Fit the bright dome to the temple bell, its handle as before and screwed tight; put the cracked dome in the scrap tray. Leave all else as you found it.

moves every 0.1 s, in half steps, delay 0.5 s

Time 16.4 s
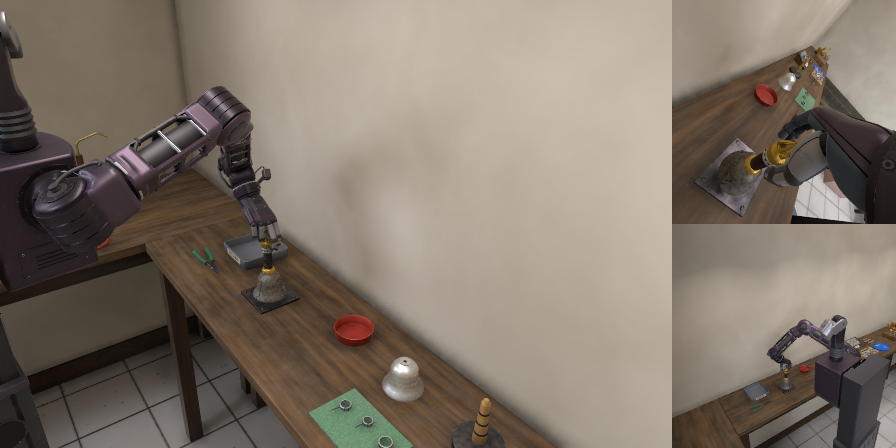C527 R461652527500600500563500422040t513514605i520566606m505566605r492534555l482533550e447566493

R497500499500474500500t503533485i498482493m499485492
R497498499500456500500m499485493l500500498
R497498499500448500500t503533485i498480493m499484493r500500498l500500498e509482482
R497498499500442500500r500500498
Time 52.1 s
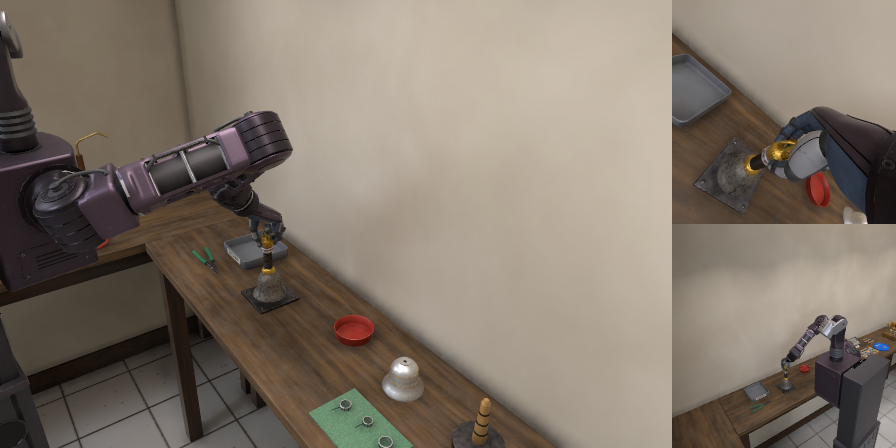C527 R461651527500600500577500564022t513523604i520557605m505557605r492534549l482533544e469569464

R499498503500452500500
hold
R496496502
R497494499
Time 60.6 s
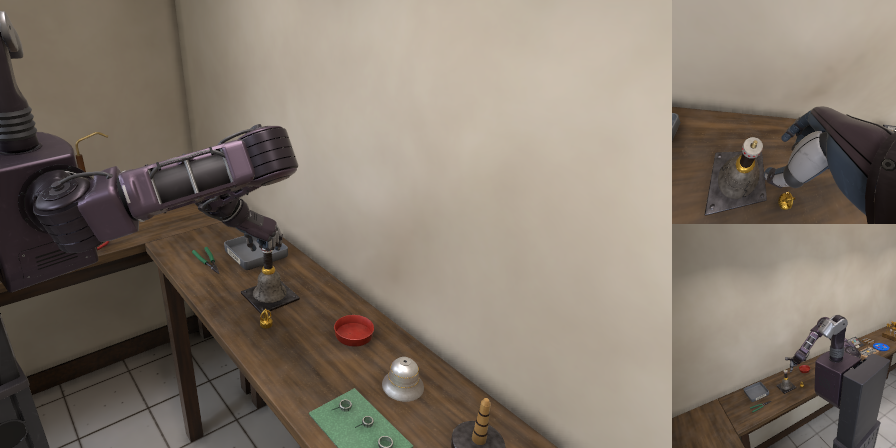C527 R461650519501596529600498501027t513513604i513567605m505537563r492534555l482533550e471573461

R498506501t500503500i500496500e494492510
Rt500504500i500494500
Ri500496499
Rt500509498i501491498m500500498r500500499l500500498
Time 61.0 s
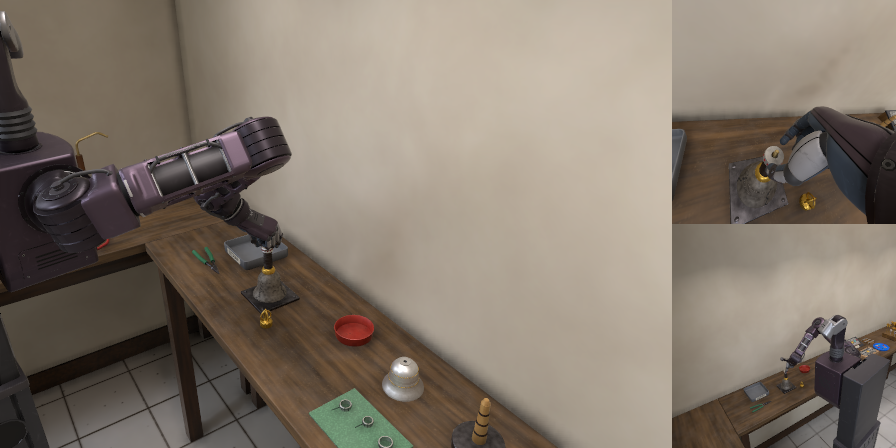C527 R461653526502594534600500492017t513519604i513560605m505537561r492534555l482533550e468573469

Rt501515496i502486496m500500497r500500497
R496496502t501516495i502485495l501500498
R496484500t501516496i502484495m500500497r500500497l501500498
R497468499
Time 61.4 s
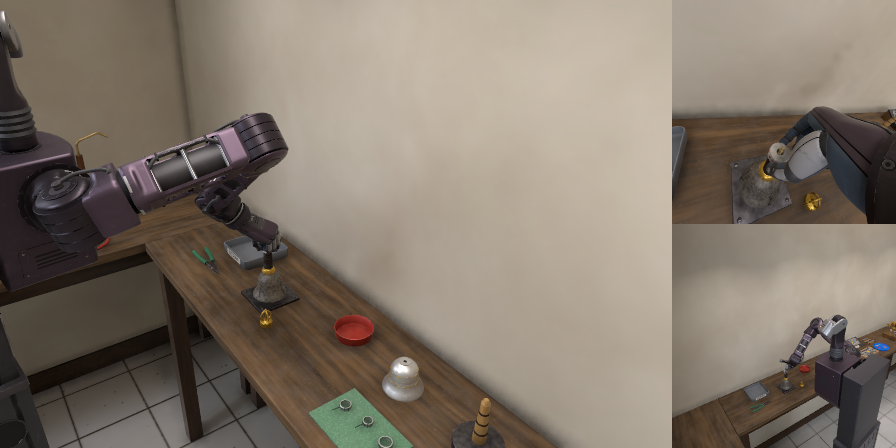C527 R461656527502594534600500493015t513520605i513557606m505536562r492534556l482533550e467572472

R499454498t501516496m500500497r500500498l500500498
R504450498r500500498l500500498
R516468496
R534496492m500500498r500500498l500500498
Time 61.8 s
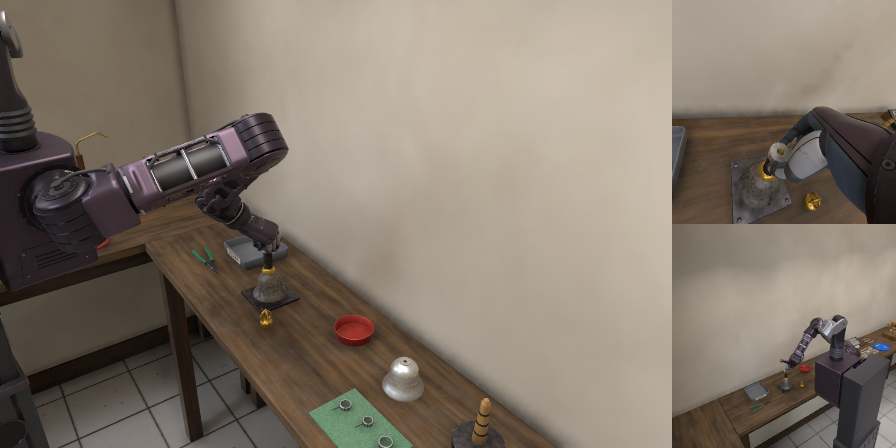C527 R461655527502594534600500493013t513521604i512556605m505537560r492534553l482533549e467572472

R556524488
R572546484
R581558482m500501498r500501499l500501499e530558458
R581562482e532578448
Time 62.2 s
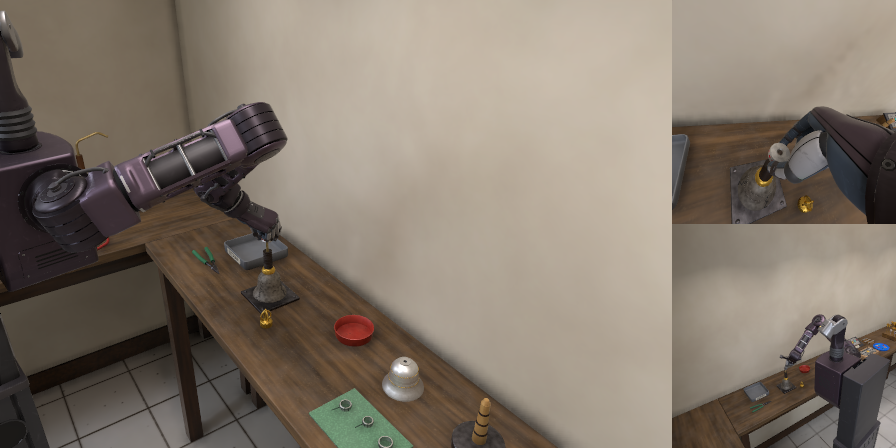C527 R462647526502594534600500493013t513521604i512556605m505537557r492533551l482533546e466566469

R572568482e528590448
R559570484e517584462
R544568489m500500499r499501499l500501499
R528564493
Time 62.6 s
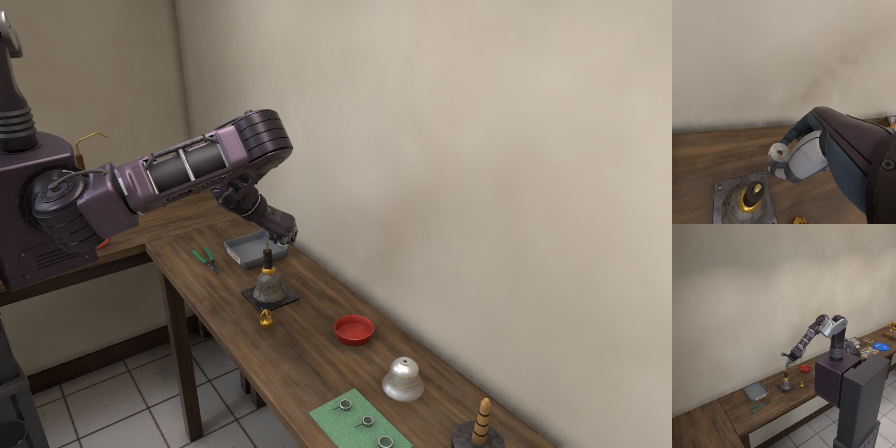C527 R473651524502594534600500493013t513521604i512556605m505537555r492533549l482533544e470569462

R516562496e498550501
R512562496
R506558499
R502552499
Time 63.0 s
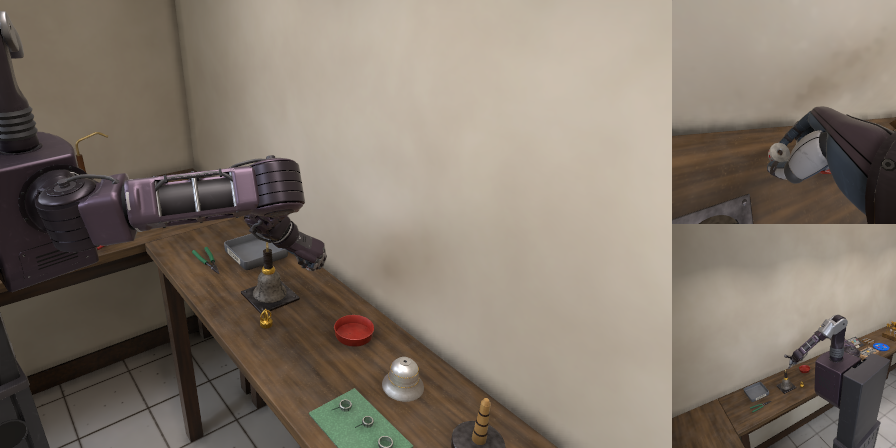C527 R489666520502594534600501493013t513521604i512556605m505538553r492534548l482534544e476587452

R497536499
R497520499
hold
hold
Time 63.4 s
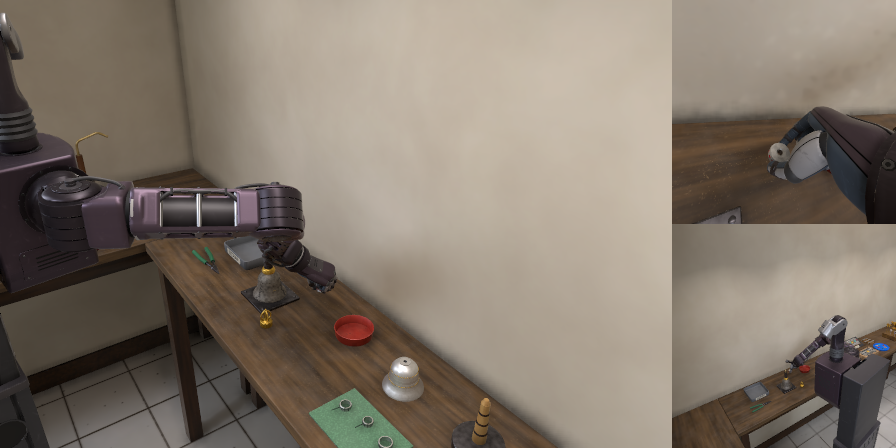C527 R495680519502594534600500493013t513521604i512556605m505538552r491535547l482535543e475598453

hold
Rt500508498i501492498
Rt500501500i500500501
Rt500498500i500502500
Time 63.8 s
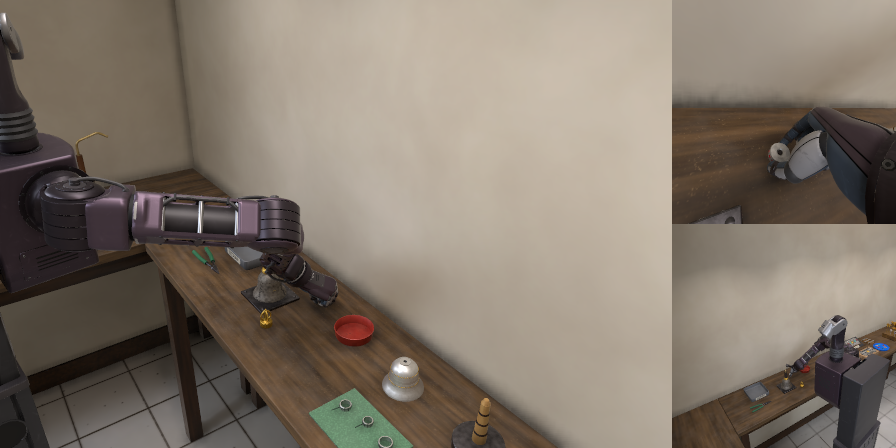C527 R495689519502594534600500493013t513521604i512556605m505538552r491535547l482535543e474604455

R498502501t500496500i500504500
Rt500495500i500507500m500499502r500500501l500500501
Rt500495500i500507500m500499506l500500503
Rt500495500i500507500m500498506r500499505l500499503
Rt499496500m500499506r500499504l501498504
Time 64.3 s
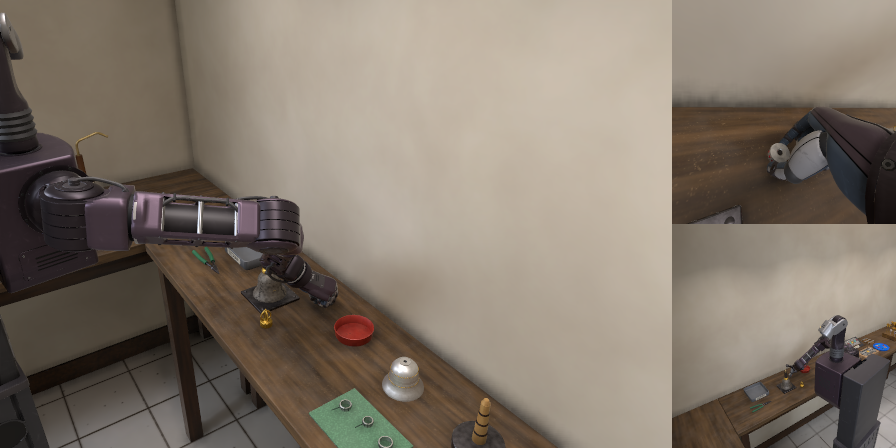C527 R495688519502594534600500493015t513520605i512557606m505538552r491535547l482535543e474604455

Ri500504500m500500504l500499503
Rt499497500m500501503r500500502
R496494497m500501502l500500501
R496480493t499499500r500500503l501499502
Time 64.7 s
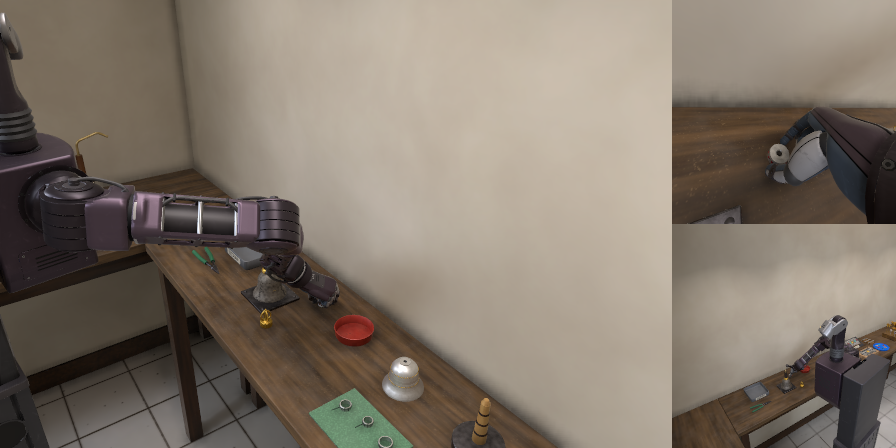C527 R495689519502594534600500493021t513516604i513562605m505536556r491535548l481535545e474604455

R494456487t500507499i500493499r500500502l501499501
R484432481t501514498i501487498m500500497r500500499l501500499
R470418484t500502500i500499500m500500501r500500501l500500501
R453416495t500504500i500496500m500500499r500500501l501500500
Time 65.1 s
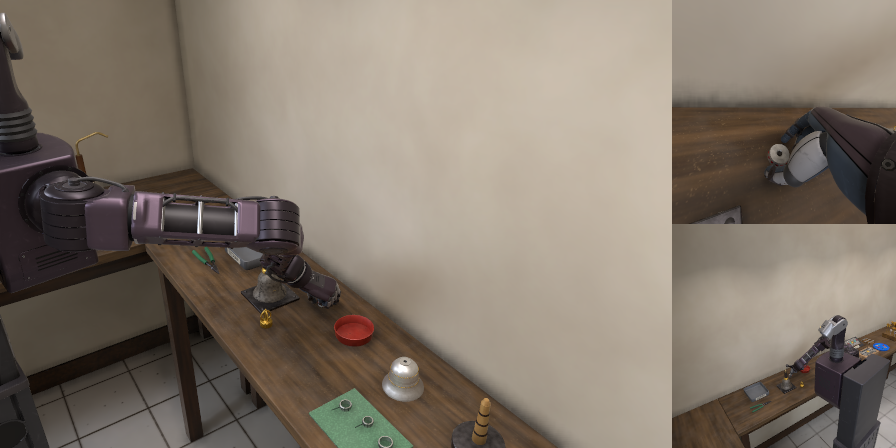C527 R495689519502594534600500493025t513514604i513566605m505536561r491534553l481534548e474604455

R434420506t500495501i500504501m500500502l500500501
R419426518e496456522
R411432524497500499500e491446545
R410434525e479428566
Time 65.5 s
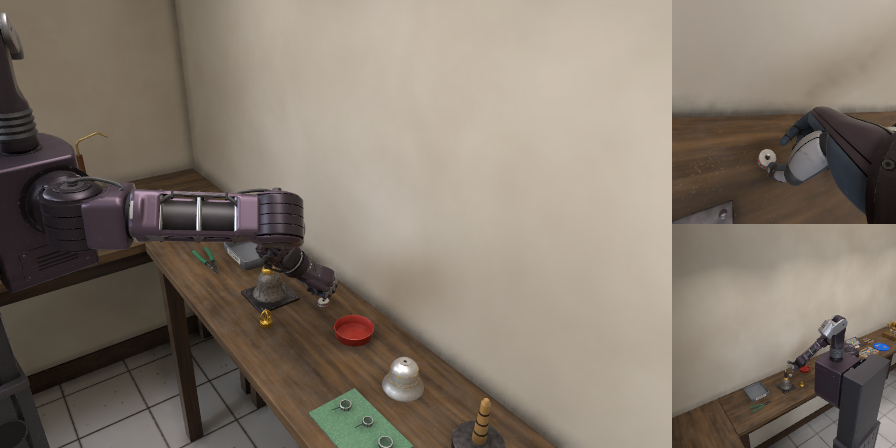C527 R493678516502594534600500493013t513522603i513558604m505536561r492534554l482533549e476598450

R417448526498500501500e470422573
R432470525e464436572
R452496524e467460563
R473526522e477494552
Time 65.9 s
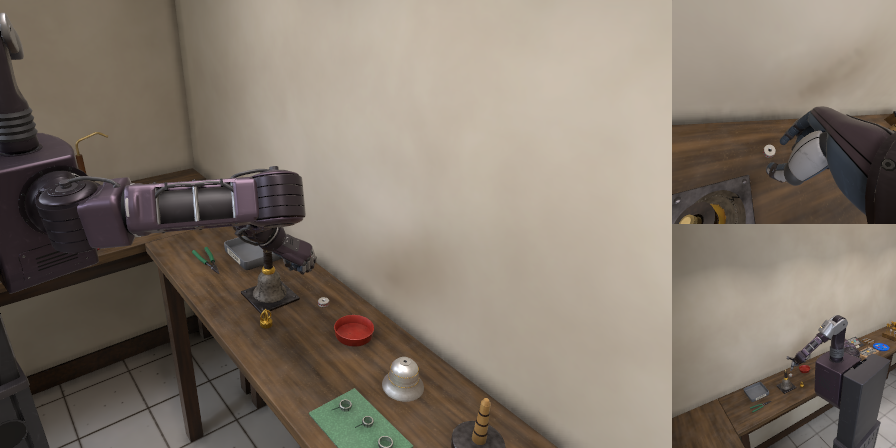C527 R479661517503594534600500493019t513518604i513562605m505536562r492534555l482533550e476588449

R489540519t500505500i500495500
R496538515
R498524510t500505500
R498510505t500504500i500495500
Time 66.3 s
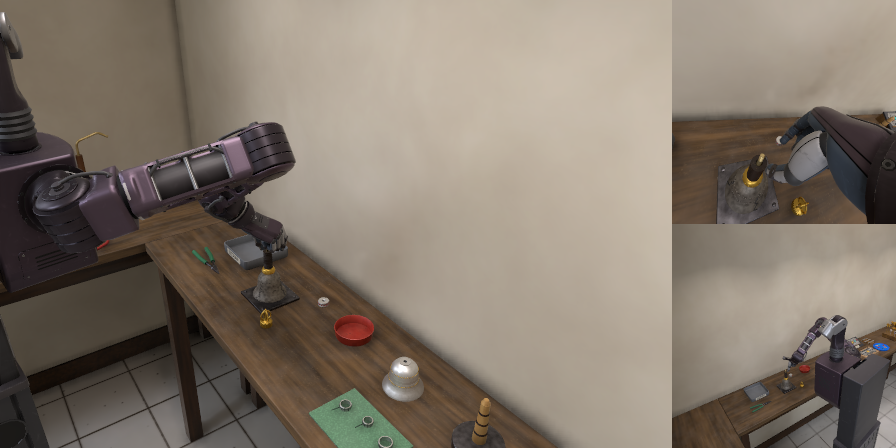C527 R463652523503594533600500493020t513517604i513562605m505536563r492534555l482533550e471574464

Rt500504500
Ri500495500
Rt499500500i500498500
Rt500506498i501493498m500500499r500500499
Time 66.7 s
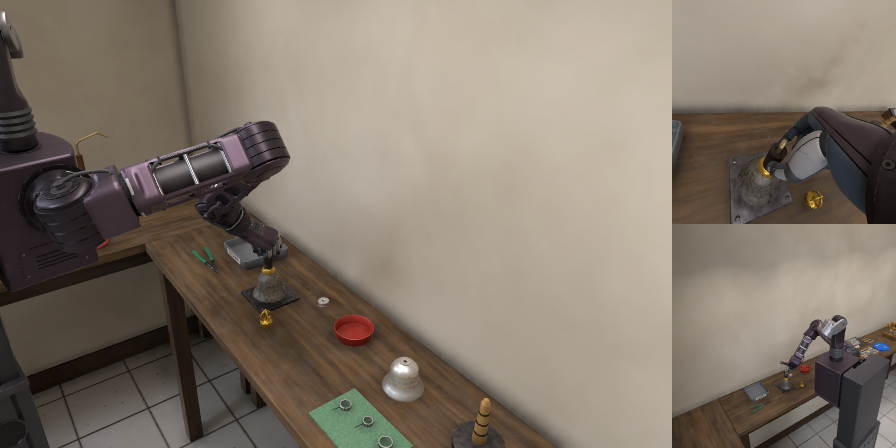C527 R461660526502594533600500493014t513521604i513558605m505536563r492534555l482533550e467576472

Rt501512497i502488496m500500497r500500497l501500498
R497492499t502515495i502486495
R497478499m500500497l501500498
R496460500t501515495i501486495m500500497r500500498l501500498
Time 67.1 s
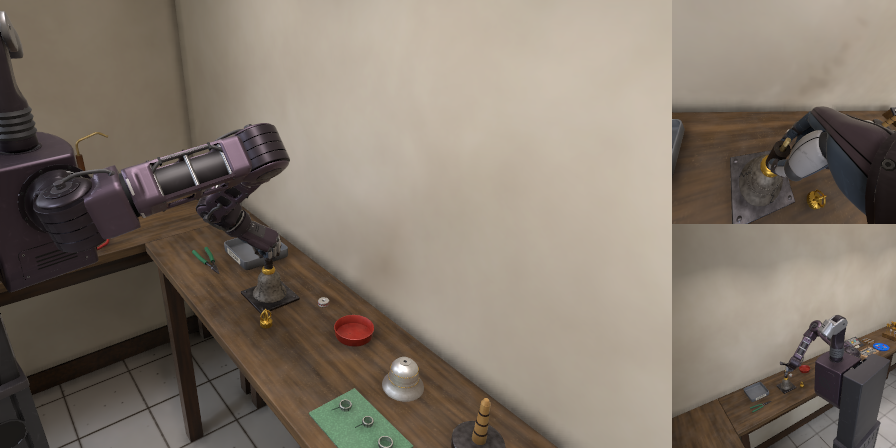C527 R461661527502594533600500493010t513524605i513555606m505536563r492534555l482533550e467577473

R496446500r500500498e487444496
R496438502t501514496m500500497r500500498l500500498e480430496
R496436502e485440487
R499440498m500500497r500500498l500500498e490454480
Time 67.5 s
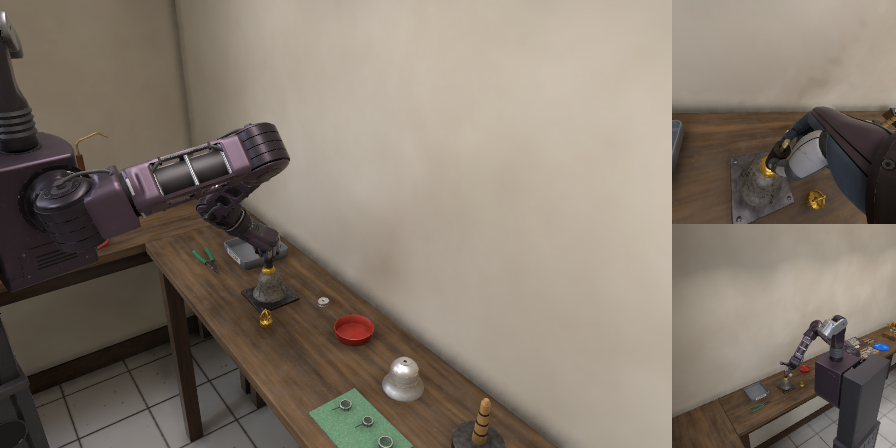C527 R461659527502594533600500493008t513525604i514553605m505536560r492534553l482533548e467577473

R504448494
R512472487
R522508478m500501498r500501499l500501499
R534540465
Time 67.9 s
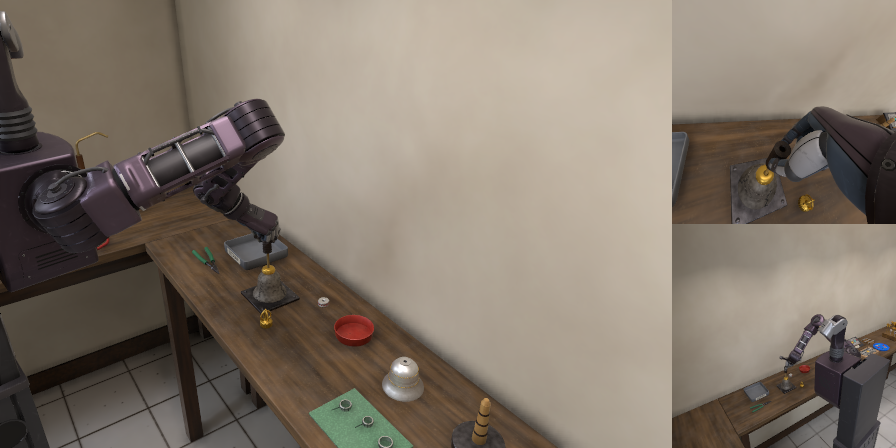C527 R461648527502594533600500493008t513525604i513553605m505537556r492534551l482533546e465566471

R545562455e536552460
R551574450499502498500
R550576448r500501499l500501499
R544576454e530574449
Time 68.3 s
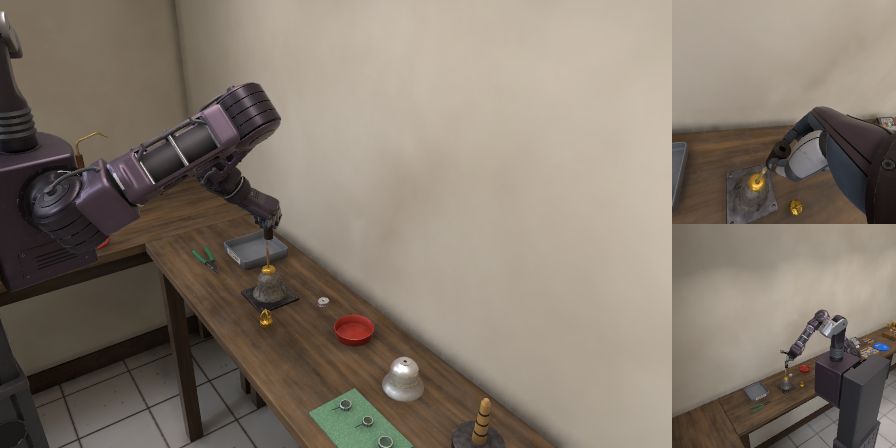C527 R463640525502594533600500493008t513525604i513553605m506537554r492533549l482533544e464558466

R537576462e527586446
R528574471500502500500e519582457
R518568482e510572475
R509562491
